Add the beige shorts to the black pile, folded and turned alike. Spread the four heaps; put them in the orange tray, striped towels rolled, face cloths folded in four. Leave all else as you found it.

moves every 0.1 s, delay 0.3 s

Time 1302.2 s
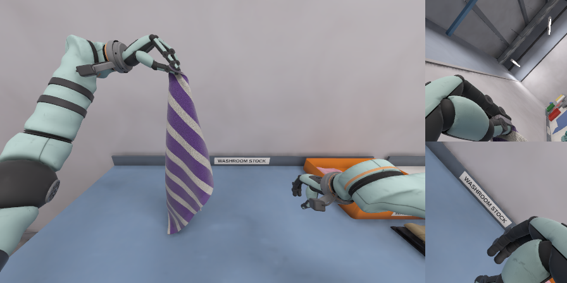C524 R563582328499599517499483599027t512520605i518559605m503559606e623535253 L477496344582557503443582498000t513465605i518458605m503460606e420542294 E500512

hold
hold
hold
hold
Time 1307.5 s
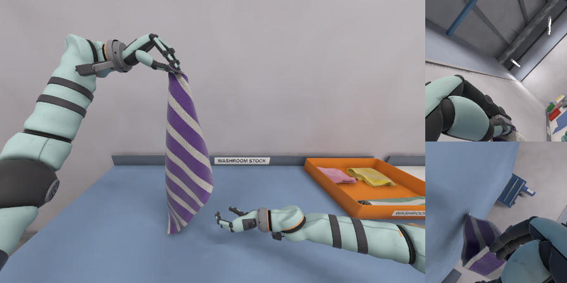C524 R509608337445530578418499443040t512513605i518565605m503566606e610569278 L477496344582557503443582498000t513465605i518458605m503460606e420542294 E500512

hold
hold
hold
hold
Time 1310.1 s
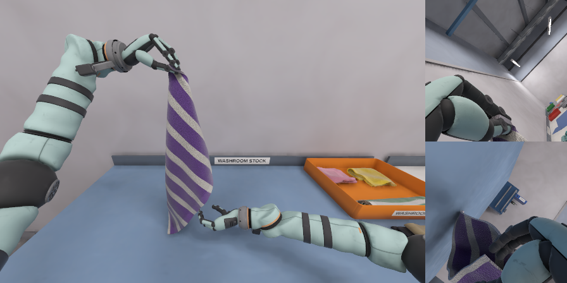C524 R494609340439522576422500437040t512513605i518565605m503566606e599576285 L477496344582557503443582498000t513465605i518458605m503460606e420542294 E500512

R491498501
R492497501501501500500
R493498502501502500500
R495498502
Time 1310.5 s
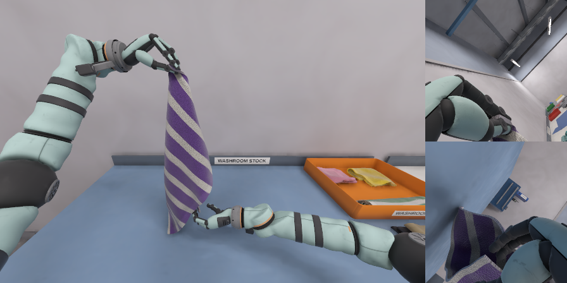C524 R490609341441522578420500440040t512513605i518565605m503566606e595578286 L477496344582557503443582498000t513465605i518458605m503460606e420542294 E500512

R496498502500501500500
R496498502500502500500
R496498502
R496498502500501500500
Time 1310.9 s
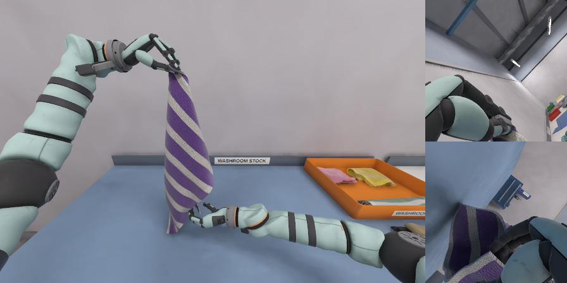C524 R487608342443521579419500441040t512513605i518565605m503566606e593579288 L477496344582557503443582498000t513465605i518458605m503460606e420542294 E500512

hold
hold
R500498499
hold
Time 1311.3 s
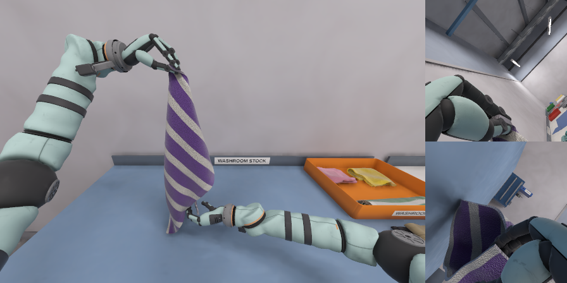C524 R485608344444521580418500443040t512513605i518565605m503566606e591579289 L477496344582557503443582498000t513465605i518458605m503460606e420542294 E500512

hold
hold
hold
hold
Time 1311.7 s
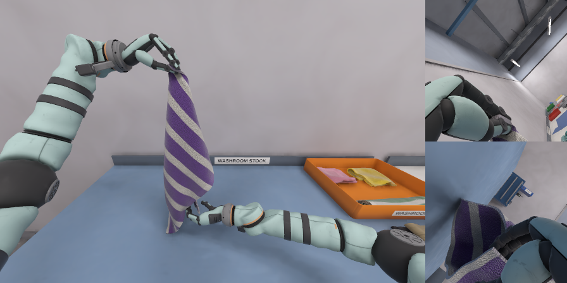C524 R485608344445521580418500443040t512513605i518565605m503566606e590579289 L477496344582557503443582498000t513465605i518458605m503460606e420542294 E500512

Rt500506500i500495500m500494500
hold
hold
Rt500505500i500495500m500494500
Rt500504500i500496500m500494500
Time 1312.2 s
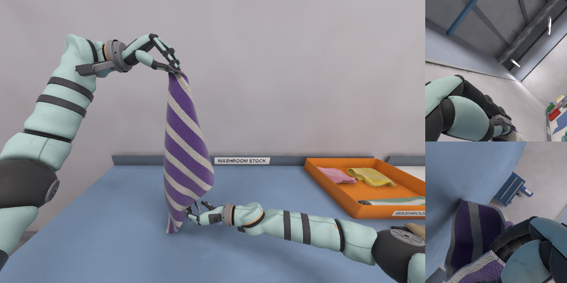C524 R485608344445521580418500443039t512514605i518565605m503565606e591579289 L477496344582557503443582498000t513465605i518458605m503460606e420542294 E500512

Rt500504500i500495500m500494500
Rt500505500i500495500m500494500
Rt500505500i500495500m500494500
Ri500495500m500494500
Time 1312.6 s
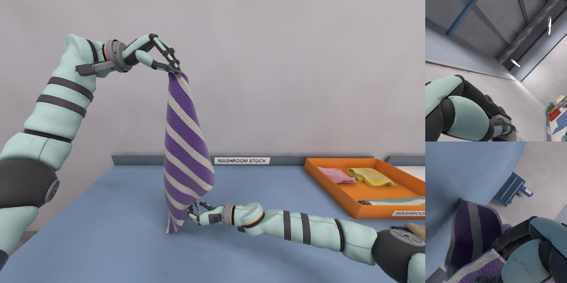C524 R485608344445521580418500443025t512520605i518558605m503557606e591579289 L477496344582557503443582498000t513465605i518458605m503460606e420542294 E500512

Rt500505500i500495500m500494500
Rt500505500i500495500m500494499
Rt500505500i500495500m500494499
Rt500505500i500495500m500494500
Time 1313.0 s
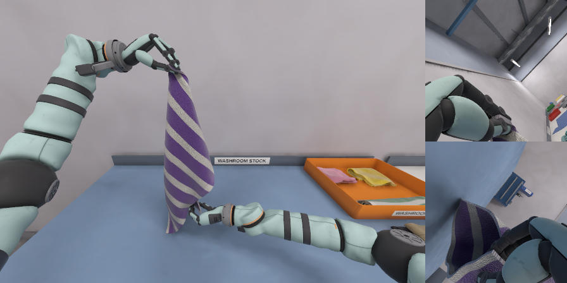C524 R485608344445521580418500443014t513525605i518553605m503550606e591579289 L477496344582557503443582498000t513465605i518458605m503460606e420542294 E500512

Rt500505500i500495500m500495500
Rt500506500i500494500m500495500
Rt500507499i500494499m500495499
Rt500506499i500493498
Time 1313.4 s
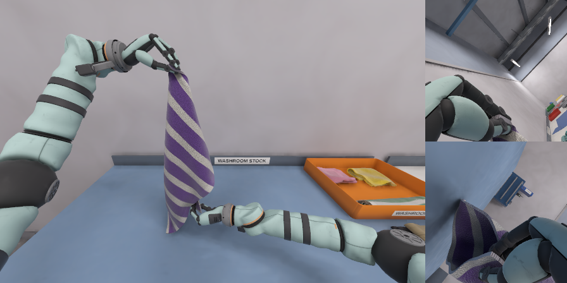C524 R485608344445521580418500443003t513530605i518547606m503544605e591579289 L477496344582557503443582498000t513465605i518458605m503460606e420542294 E500512

Rt501513496i499493497m501495497
Rt503528488i498484492m501490494
Rt506540478i497476487m502485491
Rt507543473i497473484m501484489
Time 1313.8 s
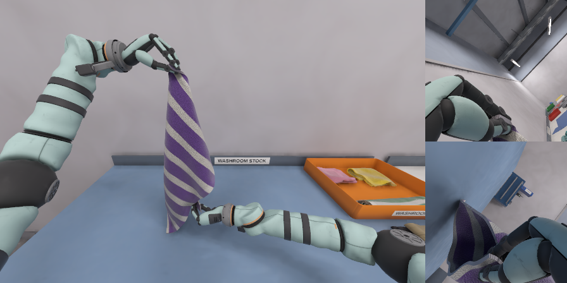C524 R485608344445521580418500443001t512529606i519544606m503542607e591579289 L477496344582557503443582498000t513465605i518458605m503460606e420542294 E500512

Rm499484490
Rt507542474
hold
hold
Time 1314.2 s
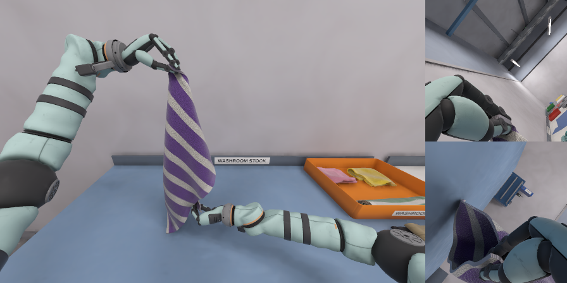C524 R485608344445521580418500443000t512531606i518543606m503541606e591579289 L477496344582557503443582498000t513465605i518458605m503460606e420542294 E500512

hold
hold
hold
hold
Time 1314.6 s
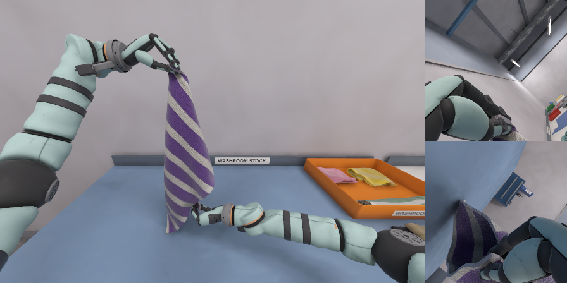C524 R485608344444521580418500443000t512532606i518543606m504541606e591579289 L477496344582557503443582498000t513465605i518458605m503460606e420542294 E500512

hold
hold
hold
hold
hold
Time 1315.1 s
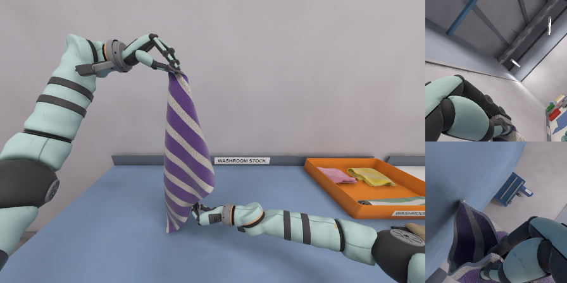C524 R485608344444521580418500443000t512532606i518543606m504541606e591579289 L477496344582557503443582498000t513465605i518458605m503460606e420542294 E500512

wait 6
R501498498
hold
hold
hold
hold
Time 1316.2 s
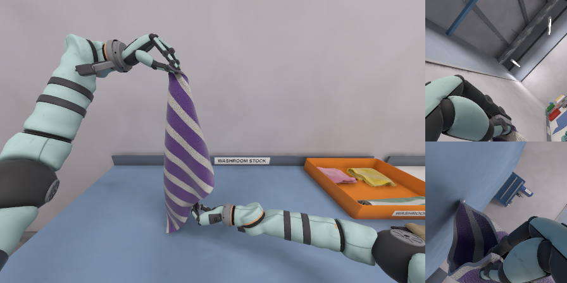C524 R485608344444521580418500443000t512532606i518543606m504541606e591579289 L477496344582557503443582498000t513465605i518458605m503460606e420542294 E500512

hold
R511495503499501500500 L499500496500500501500
R521492508498501499500 L498502494
R524492509498500498500 L498503494500500501500e502508502
R525492509498500498500 L498503494e503508503
R525491509497500498500 L498502494500501501500e503505502
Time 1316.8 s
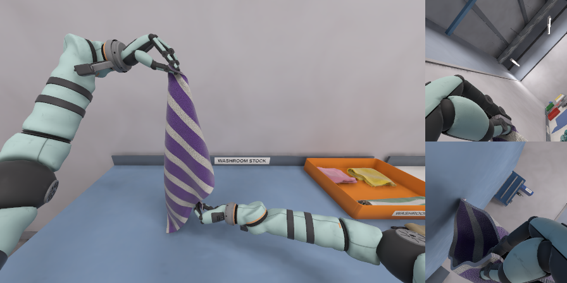C524 R488607345445522581417500444000t512532606i518543606m504541606e592578288 L477497343582558503442582497000t513465605i518458605m503460606e420542293 E500512

R525491509497500498500 L497503494e500505501
R525492509497500498500 L497503494500500501500e501507501
R524492508497500498500 L497503493500500502500e501506501
R525490504496500498500 L498505492500500502500
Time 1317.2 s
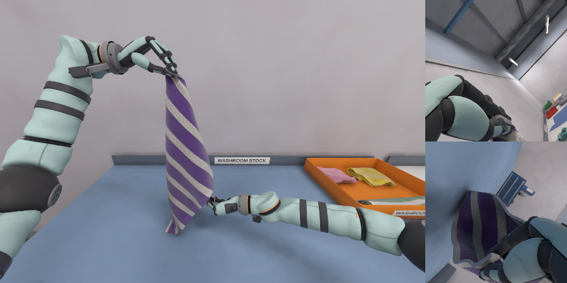C524 R499604350446527580417500444000t512532605i518543606m504541606e597570287 L475498341581559503441581498000t513465605i518458605m503460606e419545294 E500512

R526488500496500498500 L498508491500500502500
R526486498495501498500 L497509490500500502500
R526486497495501498500 L497509489500500502500
R526486498495500498500 L497509489500499502500
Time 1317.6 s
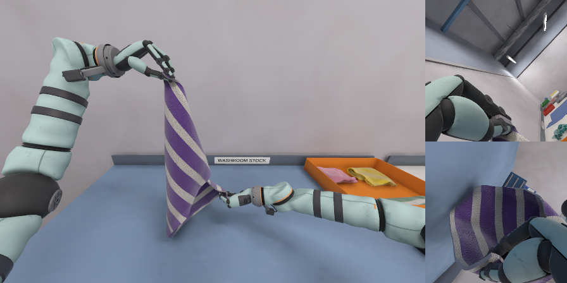C524 R511601352447533578417499444000t512532605i518543606m504541606e602562284 L474501338579561503439579497000t513465605i518458605m503460606e418549294 E500512

R526487498495500498500 L497509490
R527487498495501497500 L497510491500500502500
R527487498495501497500 L497510491500500502500
R526487498495500498500 L497509490500500502500
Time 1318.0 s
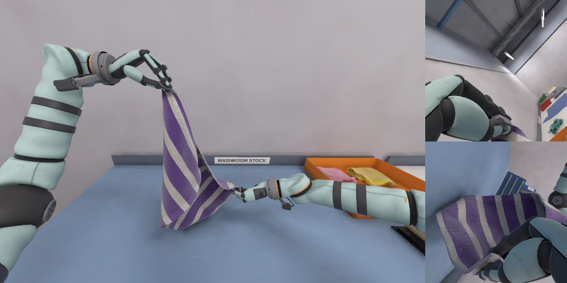C524 R523596352448540576417497445000t512532605i518543606m504541606e607553280 L473506335578563505437578496000t513465605i518458605m503460606e413554293 E500512

R526486498495500498500 L497509490500500502500
R526486498495501498500 L497510490500500502500
R525486497495501498500 L497510489500500502500
R522485494495500498500 L497510488500499502500
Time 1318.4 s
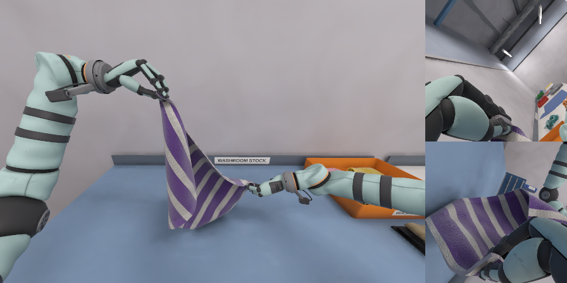C524 R535591351451548573416496446000t512532605i518543606m504541606e611546275 L472511331576565505435576496000t513465605i518458605m503460606e409559292 E500512

R519483490494501498500 L496512487500499503500
R517482489494501498500 L496513486500500503500
R516482488494501498500 L496513485499500502500
R516482488494501498500 L496513485499500502500
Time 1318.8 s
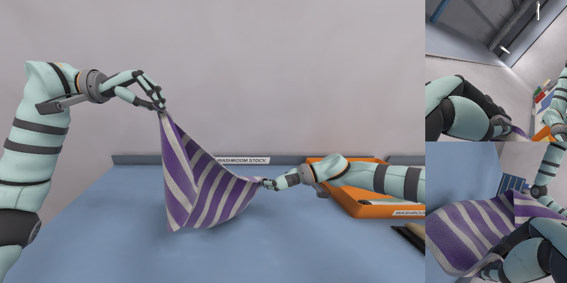C524 R546585349453555569415494447000t512532605i518543606m504541606e614540270 L470517327574567506433574495000t513465605i518458605m503460606e405564289 E500512

R517482489494501497500 L496513486500500503500
R517482489494501497500e501488491 L496513486500500503500
R517483488494501498500 L496513486500500502500
R517482488495501498500 L496513486500499502500
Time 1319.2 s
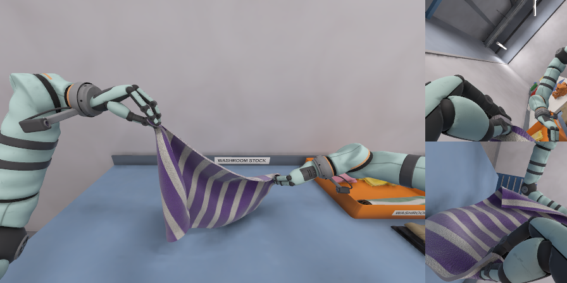C524 R554578344456562565414492449000t512532605i518543606m504541606e617535264 L469523321571570506430572494000t513465605i518458605m503460606e400569286 E500512

R516482489494500498500 L496513486499499503500
R516482489494500498500 L496513485499500503500
R516482488494501498500 L496513485500500503500
R511482484493502498500 L496515483
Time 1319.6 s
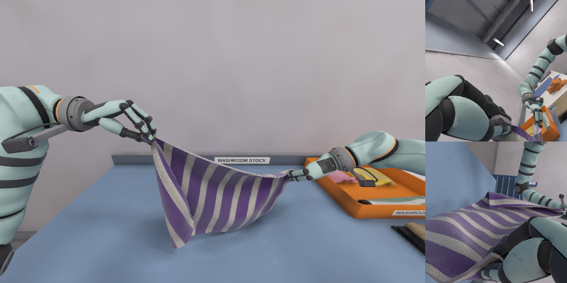C524 R562571340459569560413491452000t512532605i518543606m504541606e619531258 L467530315569572508428569493000t513465605i518458605m503460606e396574282 E500512

R506482480493502497500 L496516480500499502500
R503481478493502497500 L496516479499499503500
R503481477492502498500 L495516479499500503500e493513487
R503481478492502498500 L495516480500500503500
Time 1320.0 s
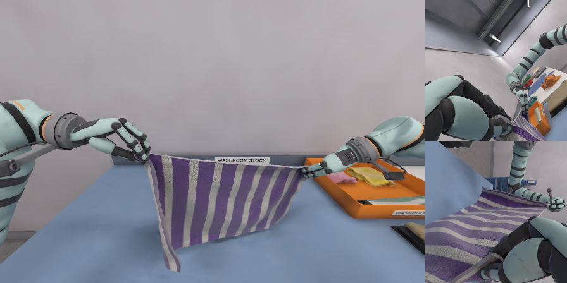C524 R568564333463576553412489454000t512532605i518543606m504541606e621529253 L466537308566574508426567492000t513465605i518458605m503460606e391579277 E500512

R503481479492502498500 L496516480500499502500
R504482478492503498500 L496517480499499502500
R503483479493502498500 L496515481499500503500
R502489487496501498500 L497508487
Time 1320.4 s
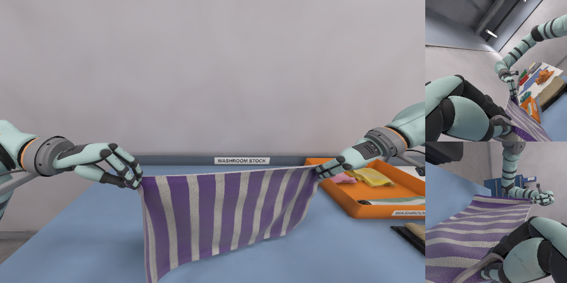C524 R569556324468583545410487459000t512532605i518543606m504541606e623527247 L464545300563577509424564490000t513465605i518458605m503460606e387585270 E500512

L498502495500500501500
R500498500
hold
E500501
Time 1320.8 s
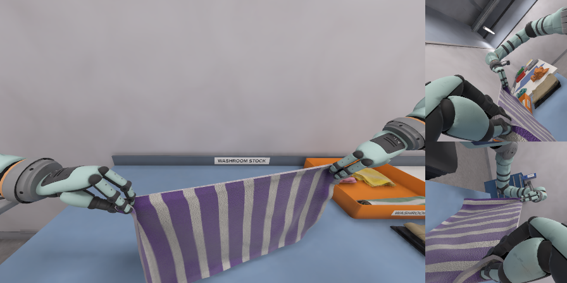C524 R571551317471587539408487462000t512532605i518543606m504541606e624527243 L463551294561578509422562489000t513465605i518458605m503460606e383590264 E500512

E500514
E500541
E500569
E500584
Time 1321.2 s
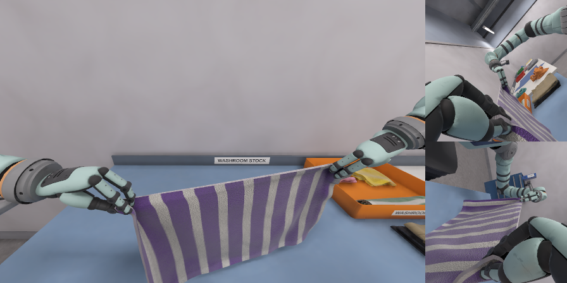C524 R571551317471588539408487462000t512532605i518543606m504541606e624527243 L463551293561579509422562489000t513465605i518458605m503460606e383589263 E500512

E500577
E500551
hold
hold
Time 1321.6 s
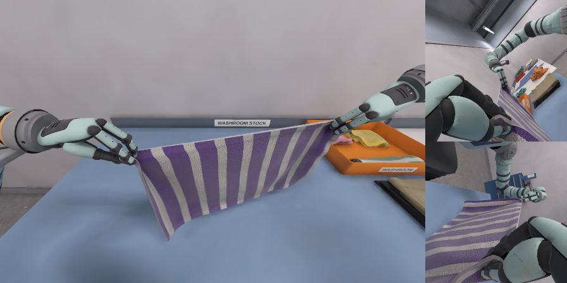C541 R571545318471588539408487462000t512532605i518543606m504541606e624521244 L463545295561579509422562489000t513465605i518458605m503460606e383583265 E500528

hold
hold
hold
hold
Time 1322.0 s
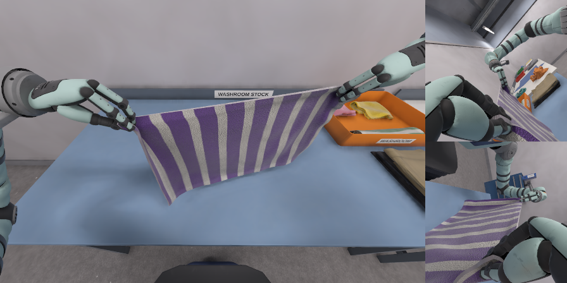C548 R571542319471588539408487462000t512532605i518543606m504541606e624518245 L463542296561579509422562489000t513465605i518458605m503460606e383580266 E500535

R500500500 L499499500
R499507504501501501500 L498506504
R498514508 L497514509500499501500
R498517510501501501500 L497517511
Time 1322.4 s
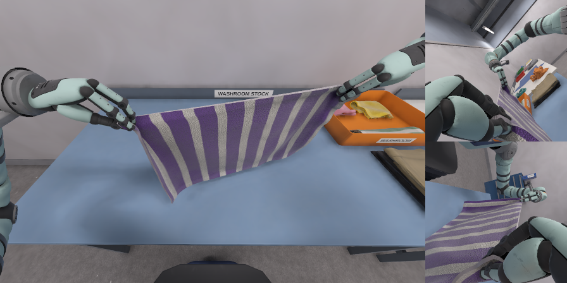C548 R571542320471588539408487462000t512532605i518543606m504541606e624518245 L463542296561579509422562489000t513465605i518458605m503460606e383580266 E500536

R498518510502502501500 L497518511
R498519510502502500500 L497518510500499501500
R498518510502502500500 L496517510
R498517511502502501500e496499509 L496516512e507512499
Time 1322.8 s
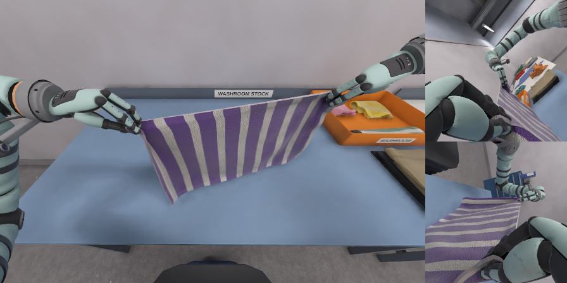C548 R570549323471587540408486463000t512532605i518543606m504541606e624519247 L462549300561579509422561489000t513465605i518458605m503460606e384584265 E500536

R497517513503502501500 L496516514500499502500e508511501
R497516515503503501500 L496516515e507508500
R497516515503503500500 L496516515e506507500
R498516514503502500500 L496516515500499501500e506507501
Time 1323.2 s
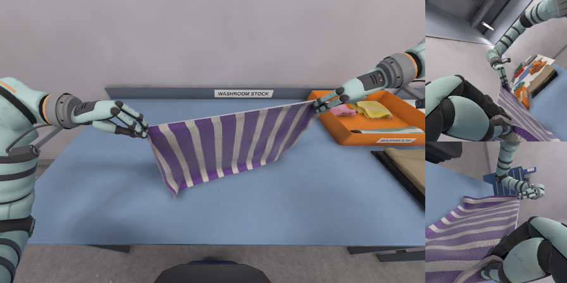C548 R569557328471585543407486465000t512532605i518543606m504541606e623519250 L461557305560579509421561488000t513465605i518458605m503460606e386590263 E500536

R497516514502502501500 L496516515500499502500
R497516514502503501500 L496516515500499502500
R498516514503503501500 L496516515
R497516514503502501500 L496516515500499502500
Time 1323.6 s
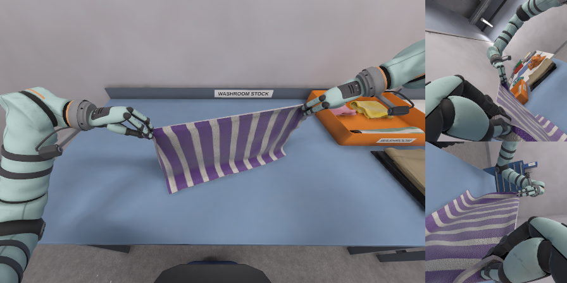C548 R567564335472584547406486468000t512532605i518543606m504541606e621520255 L459565312559580510421559487000t513465605i518458605m503460606e389594262 E500536

R497516514503503500500 L496516515
R497516515503503500500 L495516515500499501500
R497516515503503501500 L495516515500498502500
R497516515503503501500 L496516516
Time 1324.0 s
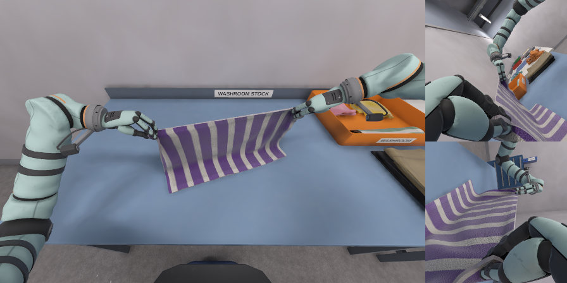C548 R566572342472582550406486470000t512532605i518543606m504541606e619522260 L458573319557582510420558487000t513465605i518458605m503460606e392597263 E500536

R498516515503503500500 L496515516
R498517515503503500500 L496516516500499502500
R497516515503503501500 L496516516e510504507
R497516515503503501500 L495516516500499502500e511504507
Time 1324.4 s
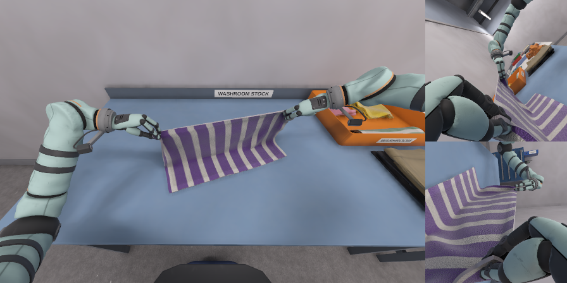C548 R564579349473580554405486473000t512532605i518543606m504541606e617525266 L456581326556582510419557485000t513465605i518458605m503460606e394599264 E500536

R497516515503503500500 L495515516500498502500
R497516515503503500500 L496515516
R498516515503503501500 L496516516500499502500
R498516515503503501500 L496515516
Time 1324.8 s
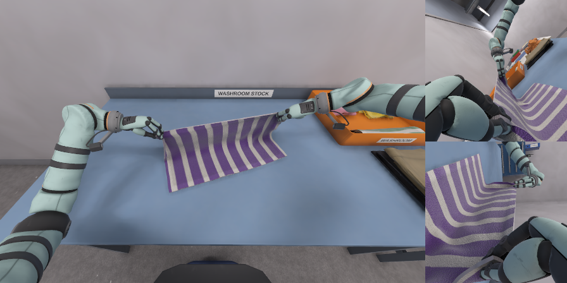C548 R562587356474578557404486476000t512532605i518543606m504541606e615530271 L455588333554583510418555485000t513465605i518458605m503460606e398600266 E500536

R498515515503503500500 L496514515500499502500
R497515514503503500500 L496514515
R497514514503503500500 L496514515500498502500
R498515514503503500500 L496514514
